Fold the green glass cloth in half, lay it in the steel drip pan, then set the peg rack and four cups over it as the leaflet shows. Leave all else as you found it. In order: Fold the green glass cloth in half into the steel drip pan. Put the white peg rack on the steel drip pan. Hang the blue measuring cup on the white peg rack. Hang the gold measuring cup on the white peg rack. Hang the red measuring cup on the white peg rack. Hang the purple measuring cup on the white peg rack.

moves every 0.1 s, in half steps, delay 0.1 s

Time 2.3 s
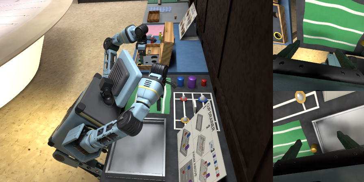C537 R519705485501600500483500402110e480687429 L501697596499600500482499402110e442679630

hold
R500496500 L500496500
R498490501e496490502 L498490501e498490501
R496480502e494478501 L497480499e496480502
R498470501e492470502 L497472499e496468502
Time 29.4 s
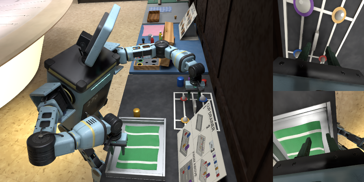C537 R461732423500600500401500512047e404657375 L577731516499600499401499513046e532670579

hold
hold
hold
hold
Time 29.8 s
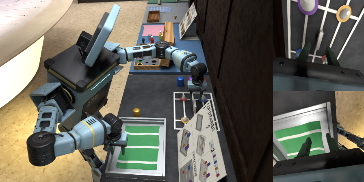C537 R461732423500600500401500512047e404657375 L578731517500600500401500513046e532670579

hold
L501500497
L500500496
hold
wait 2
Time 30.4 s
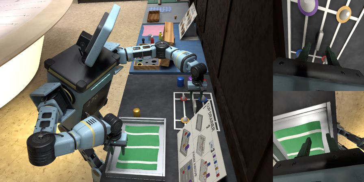C537 R461732423500600500401500512047e404657375 L578731516500600500401500513046e532670578

L499520498500502500500
L500540496500504500500
L501556497e502518490
L502560499
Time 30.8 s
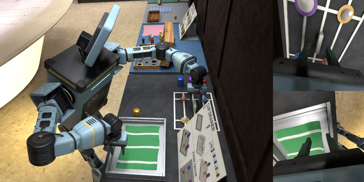C537 R461732423500600500401500512047e404657375 L578739516500600500401500515046e532673577

L500554500
L500542500
L500520500
hold
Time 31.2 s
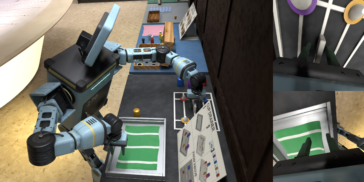C537 R461732423500600500401500512047e404657375 L578748516500600500401500515046e532677576

hold
L500500500500500500460
L500500500500500500460
L500500500500500500460
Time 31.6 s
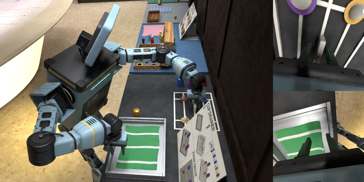C537 R461732423500600500401500512047e404657375 L578748516500600500401500514027e532677576

L500500500500500500472
hold
hold
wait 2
R492486502506496499522 L496476502
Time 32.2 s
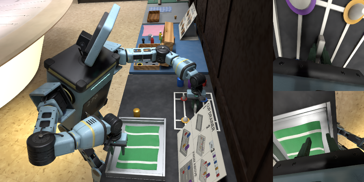C537 R461732423500600500401500512047e404657375 L578748516500600500401500514014e532677576

R481468503512492498500 L488450506
R471448504517488498500 L459432521
R463438506521486498500e432490495 L427430538e483462576
R463438506522486500500 L409428543
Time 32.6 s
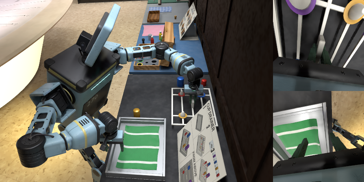C537 R456721423501599513400501504069e392656374 L570735520501600500401501514014e530671587

R469444505521488501500 L402432537
R477458503516490501500 L398436526
R484472499512494501500 L395438514501498502500
R491486500 L393444497e487474523
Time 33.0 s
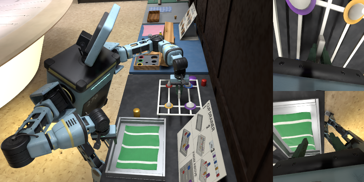C537 R450712424500597525400501496069e382657373 L548721527501600500401501513014e525666601

R497496499501498502500 L391452478
L395462453
L402476434
R500500500 L413488415e531482416
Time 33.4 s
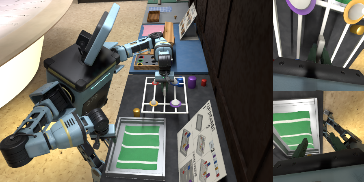C537 R450711424499597525400500495069e382656374 L525713518501600500401501513014e527661595

L421500404e529478392
L430510397e525484383
L437516393498500501500
L444524392
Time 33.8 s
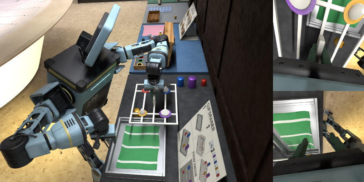C537 R450711424499597525400500495069e382656374 L509715496500600500401500513014e532658570

L449530389
L451532388e488510378
L453536389e479512382
L454538391500498500500
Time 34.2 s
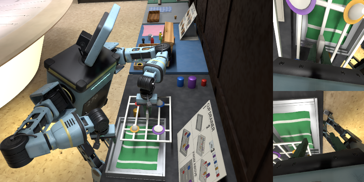C537 R450711424499597525400500495069e382656374 L499722472500600500401500513014e530661543

L456542394
L460538401
L464536417
L472530442
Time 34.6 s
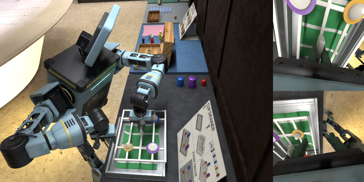C537 R450711424499597525400500495069e382656373 L489731452500600501401500512014e521667521

L483522464e479510468
L493512481e490502485
hold
hold
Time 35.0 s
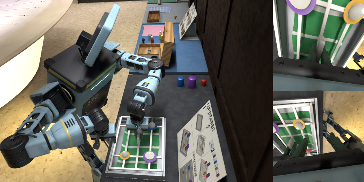C537 R450711424499597525400500495069e382657373 L487734447500600500401500512014e518669517

hold
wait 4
L499500503
hold
L500498500
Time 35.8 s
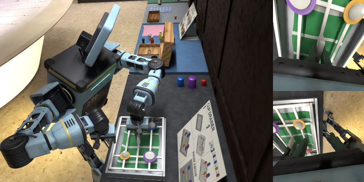C537 R450711424499597525400500495069e382657373 L487734447500600500401500512014e518669517

hold
L497498499
L494500501497502499500
L495504503
L499506503
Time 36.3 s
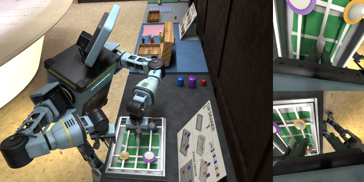C537 R450711424499597525400500495069e382657373 L486735447500600499401500513014e519669517

L500508500
L500508500
L500508500
L500508500
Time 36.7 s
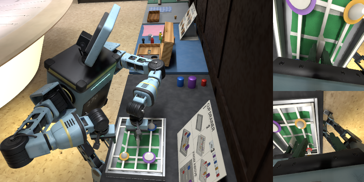C537 R450711424499597525400500495069e382657373 L486737447500600499401500513014e519671517

L500508500
L498508501
L500508500
L500508500
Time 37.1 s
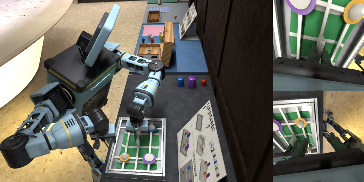C537 R450711424499597525400500495069e382657373 L486739447500600499401500513014e518672517

L500508500
L500508500
hold
L500498500
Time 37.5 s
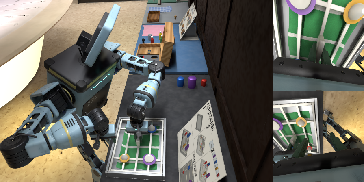C537 R450711424499597525400500495069e382656374 L486740447500600500401500513014e518673517

hold
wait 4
L499498498499500498540
R502500504 L499496498500500500540
R508504520 L499474498500500500540
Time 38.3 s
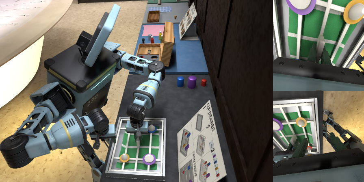C537 R450711424499597525400500495069e383656373 L486740447500600499401500513024e518673517

R517510545 L503450505500500500540
R528516571 L515438528500498500531
R537520593e600476514 L529444555
R541522605e617474525 L543462583500496500500
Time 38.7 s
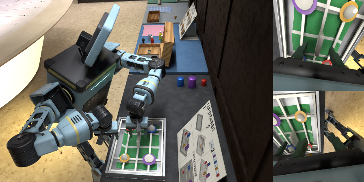C537 R454714436499597525400500495069e398653375 L488729451500600499401500512076e522666523

R542524607e621482534 L552482604500494500500
R544524606e622486544 L556490613500492500500
R541524605e619490555 L557494614501490502500
R541522605 L558492612500490500500e523492626
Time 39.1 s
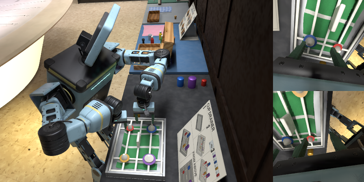C537 R463719459498597525400499495069e425650385 L500725473500600499400500507076e531664549

R542522607 L559494613500490500500e510492628
R545522607 L559494613503488501500e501496632
R544524606 L559498613503488501500e491502629
R544522606 L560496611502486499500
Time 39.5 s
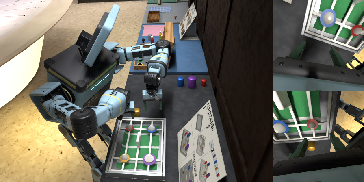C537 R473725483498597525400499495069e448650403 L513724498500600499400500499076e532663577

R543522604 L562498610502482499500
R537520593 L564500609500480500500
R532518578 L565504608500478500500
R524516555 L565506608502474499500
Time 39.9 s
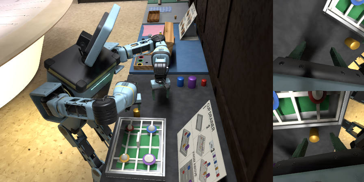C537 R481729505498597525400499495069e461655422 L527724523500600499401500485076e523666604

R516514535 L566510605503472501500e448506586
R508508516 L568512604501472502500
L568512604500472500500
L567512607502474499500
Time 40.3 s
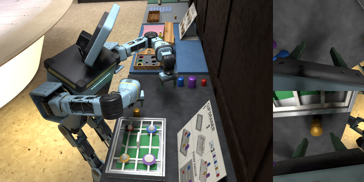C537 R484732511499597525400500495069e463656427 L542726546499600499407499464076e512669620

L567510607502478499500
L564510606502480499500
L563508607500482500500
L558506598500486500500
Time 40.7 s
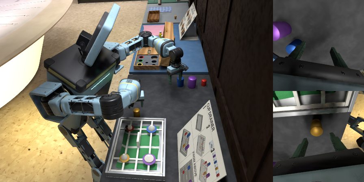C537 R484732511499597525400500495069e463656426 L556728570499600500414499449076e504670628

L550504587502490499500
L535506563502492499500
L522508538
L511506517
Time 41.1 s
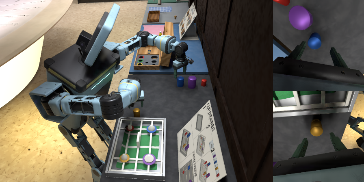C537 R484732511499597525400500495069e463656426 L566729586499600499418499443076e502671630

hold
hold
hold
R504518500 L499518498
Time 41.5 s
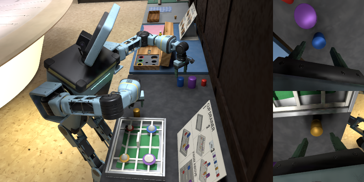C537 R484732511499597525400500495069e463656426 L567730588500600500418500443076e502671630

R506540499 L501538497
R506556499 L502554499
R503560501 L502558499
R500554500 L500552500
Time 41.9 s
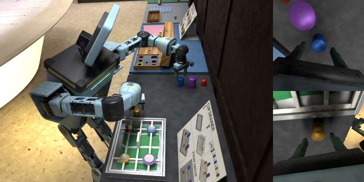C537 R485741511499597525400500495069e465663428 L567739587499600500418499443076e503672629

R500540500e505518504 L500538500
R498520501e502506504 L500520500e503500501
R500506500
L502498499499500498500
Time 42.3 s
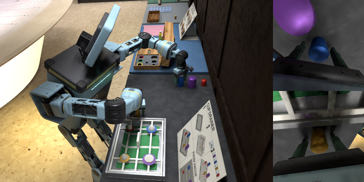C537 R485748511499597525400500495069e465665429 L567746587500600500418500443076e504673628

hold
hold
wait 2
L500498500
hold
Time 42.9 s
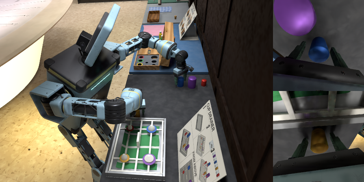C537 R485748511499597525400500495069e465666429 L567746587500600500418500443076e504673628

hold
hold
R500500500500500500460 L501500502500500500460
R500500500500500500460 L501500502500500500460
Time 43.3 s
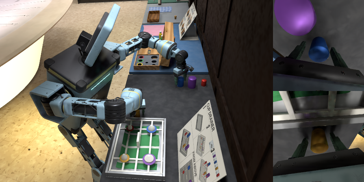C537 R485748511499597525400500495060e465666429 L567746588500600500418500443069e503673629

R500500500500500500460 L500500500500500500460
R500500500500500500460 L499500498500500500460
R500500500500500500490 L500500500500500500490
R500500500500500500490 L500500500500500500490
R500500500500500500490 L500500500500500500490
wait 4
R499474498 L494486489
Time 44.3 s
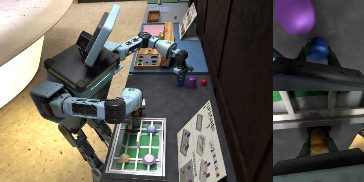C537 R485748511499597525400500495042e465666429 L567746588500600500418500443048e503673629

R498446492 L486472473
R493424470 L469468441
R487416444 L455472413
R481426415e451452419 L449472398
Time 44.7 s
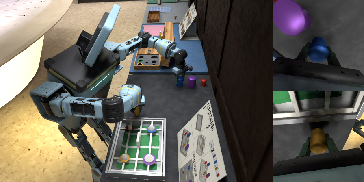C537 R484736506499597525400500495042e461657420 L562740578500600500418500443048e504672628

R476444398e439462408 L448472396e529490474
R475466387e428478405 L449470398
R475482382 L449470398
R476494380 L448472396
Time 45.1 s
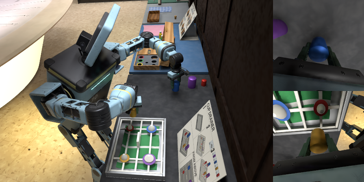C537 R479724484499597525400501495042e445651400 L551734556501600500418501443048e512669621

R476500380 L448472396
R476500380 L448470396
R476504380e400512435 L447470399
R477506381e402512447 L447472399e545480418
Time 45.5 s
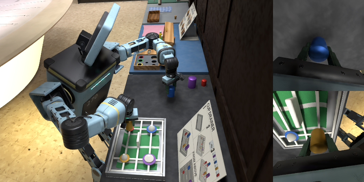C537 R473724457499597526400500495042e424654383 L539728533500600500418500443048e522668606

R476506384e405514457 L446476397e542476408
R478504392e414514468 L447478394e538478404
R481506406e430516478 L445486395e532486397
R487508432e452510486 L446490397e524486395
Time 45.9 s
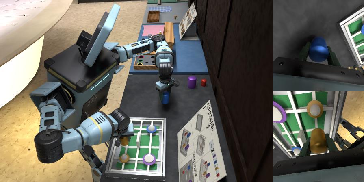C537 R468725433499597526400500495042e405658375 L527723510500600500418500443048e530663585

R494510458 L445496398
R497506481 L444500396
L443504399
L448504410e494500397
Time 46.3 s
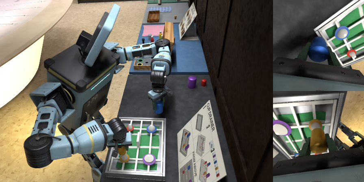C537 R467727425499597525400500495042e401659374 L515722488500600500418500443048e533662560

R501500502 L458506423e490496415
L469508444
L482510465
L492508484
